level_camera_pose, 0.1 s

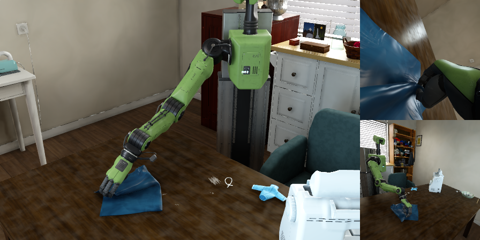R -273 835 1157, -44 89 10, -32 -5 -95, 3, tips 17 46 117, 21 62 123, 4 66 123, -12 70 122. Camera 857, -1 42 91, 100 2 0
R432709539456589510468495405003t500500500i500500500m500500500r500500500

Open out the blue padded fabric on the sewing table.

R432709540456589509468494405000t500505499i500491497m500495499r500493500
